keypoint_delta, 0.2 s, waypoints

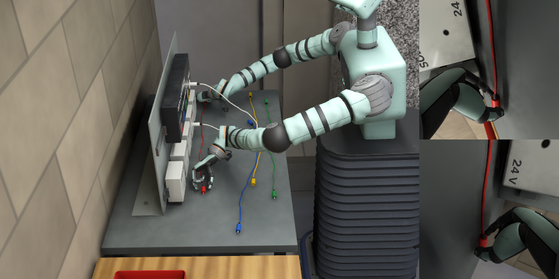R -98 1105 2027, 4 62 79, -100 1 5, 14, tips 13 20 104, 13 58 106, 5 36 62. L -101 1104 1401, 1 62 -79, 100 0 2, 14, tips 13 -20 105, 13 -58 105, 6 -36 62. Base. Camera 1117, -4 54 84, 100 7 0

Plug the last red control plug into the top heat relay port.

R500502500495500499504500499t500500500i500500500m500500499 L500502500495501500504501500t500500499i500500500m500500499 B500500500
